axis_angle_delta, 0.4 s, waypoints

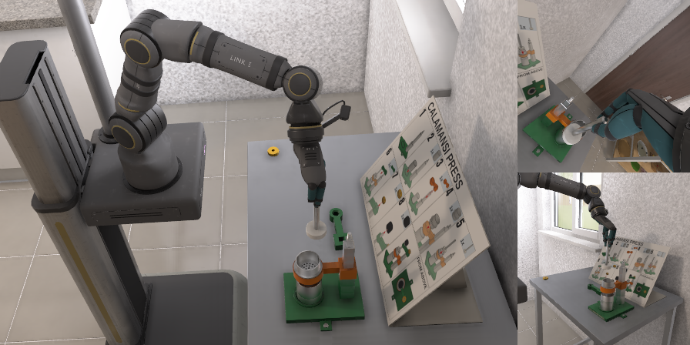R 440 -279 1100, 0 1 -100, 1 -100 -1, 1, tips 13 30 105, 13 49 106, 6 37 53. Base. Camera 383 -985 1896, -4 70 -71, 100 -1 -8

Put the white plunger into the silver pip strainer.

position: -1.8 -4.1 -2.5; rotation: 0.10 -0.42 -0.90 0.5; gripper: 0.0; thumb: 0.1 1.1 -0.3; index: 0.2 -1.0 -0.3; middle: 0.0 0.0 0.1
base: 0.0 0.0 0.0
